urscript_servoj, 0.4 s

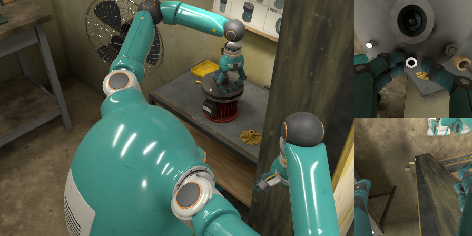R joints -46 97 114 134 -42 115 147, 182 -344 301, 0 0 -100, 0 100 0, 126, tips 0 -75 146, 12 74 147, -12 74 147. L joints 123 72 -91 108 -70 84 41, 462 199 176, -1 1 -100, 95 -31 -1, 26, tips 0 21 145, 12 -22 146, -12 -22 146. Torso joints 439. Base. Camera -272 -660 1024, 38 64 -66, 85 -53 -3
servoj([-0.7944, 1.6941, 1.9972, 2.3343, -0.7246, 2.0001, 2.5640]) # right
rq_move(0) # right
set_thumb([0.000, -0.075, 0.146]) # right
set_index([0.012, 0.074, 0.147]) # right
set_middle([-0.012, 0.074, 0.147]) # right
servoj([2.1422, 1.2638, -1.5924, 1.8828, -1.2156, 1.4731, 0.7166]) # left
rq_move(203) # left
set_thumb([0.000, 0.021, 0.145]) # left
set_index([0.012, -0.022, 0.146]) # left
set_middle([-0.012, -0.022, 0.146]) # left
set_torso([0.439])
set_base([0.000, 0.000, 0.0000])

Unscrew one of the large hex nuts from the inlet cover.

servoj([2.1455, 1.2637, -1.5906, 1.8797, -1.2105, 1.4798, 0.7160]) # left
rq_move(205) # left
set_thumb([0.000, 0.022, 0.146]) # left
set_index([0.012, -0.021, 0.147]) # left
set_middle([-0.012, -0.021, 0.147]) # left
set_base([0.000, 0.000, -0.0002])
